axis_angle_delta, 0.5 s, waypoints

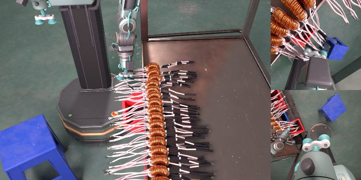R 459 6 370, 0 0 -100, 0 -100 0, 40. L 452 277 72, 27 -4 -96, 49 -85 18, 40. Camera 1309 352 847, -71 -3 -70, 0 100 -4

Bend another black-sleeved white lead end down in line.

right position: 0.0 0.0 0.0; rotation: 0.87 -0.46 -0.20 0.1
left position: 0.1 -0.3 -1.1; rotation: 0.95 0.32 0.01 12.6
